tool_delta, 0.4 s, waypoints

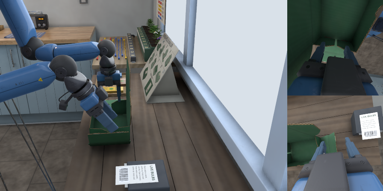R -103 428 757, 56 82 8, 13 1 -99, 65. L -149 503 1087, 2 100 1, -99 2 -12, 64. Base. Camera 1447, 0 41 91, 100 1 0

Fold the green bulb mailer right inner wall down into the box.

R474562540499500500500 L499501510498500500501 B500500500
